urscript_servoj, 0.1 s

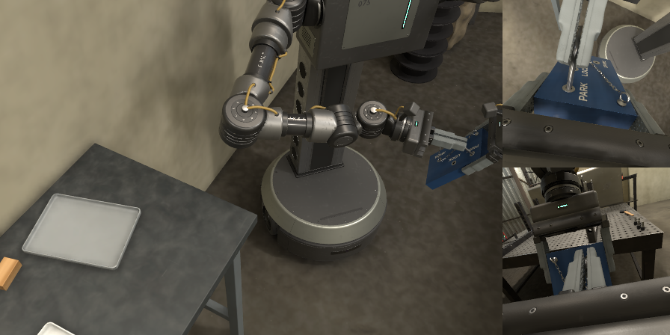R joints 79 39 -97 123 14 -30 -106, 564 -3 237, 60 80 -3, 80 -60 -1, 5. L joints 113 8 -115 70 -61 53 -146, 567 39 195, -28 -36 -89, -80 60 1, 100. Torso joints 701. Camera 1132 -673 1047, -61 18 -77, 29 96 0
servoj([1.3748, 0.6723, -1.6913, 2.1389, 0.2423, -0.5231, -1.8428]) # right
rq_move(243) # right
servoj([1.9785, 0.1368, -2.0113, 1.2151, -1.0732, 0.9301, -2.5441]) # left
rq_move(23) # left
set_torso([0.701])

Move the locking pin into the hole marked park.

servoj([1.3841, 0.6831, -1.6897, 2.1562, 0.2305, -0.5309, -1.8328]) # right
rq_move(254) # right
servoj([1.9839, 0.1429, -2.0048, 1.2198, -1.0718, 0.9373, -2.5466]) # left
rq_move(47) # left
